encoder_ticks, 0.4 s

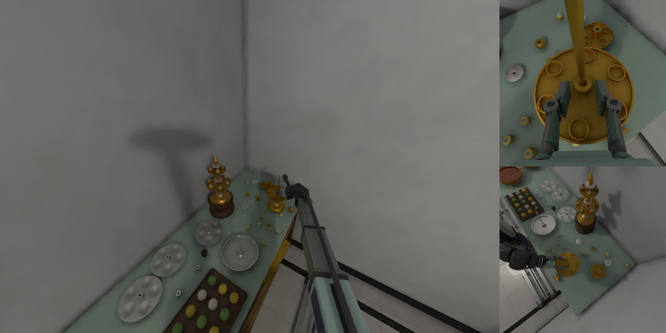R joints -26 83 161 161 36 -44 131, 844 484 149, 41 65 -64, 84 -54 0, 36. Torso joints 699. Base. Camera 31 217 909, 71 43 -56, 52 -85 0
1755,2994,161,161,2454,1552,3537,36,699,0,0,2048

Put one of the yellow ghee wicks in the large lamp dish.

1747,3026,137,137,2438,1524,3560,36,699,0,0,2048
